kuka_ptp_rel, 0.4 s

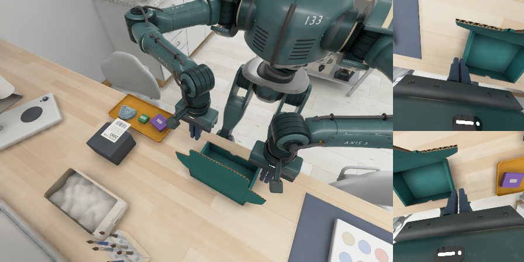R joints 96 33 -93 100 90 -90 68, 470 -116 145, 9 -4 -100, -1 -100 4, 5. L joints 95 31 -96 96 89 -87 64, 485 119 117, 7 5 -100, -2 -100 -5, 2. Torso joints 396. Base. Camera 730 66 646, -45 -31 -83, -50 86 -5

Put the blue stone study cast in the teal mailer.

R: PTP_REL {A1 2.44, A2 16.35, A3 1.48, A4 9.53, A5 1.30, A6 -1.64, A7 -6.85}
R: GRIP(40.4)
L: PTP_REL {A1 -0.08, A2 12.62, A3 1.45, A4 10.11, A5 -5.16, A6 8.42, A7 -12.66}
L: GRIP(21.5)
SET_torso({t1 1.0})
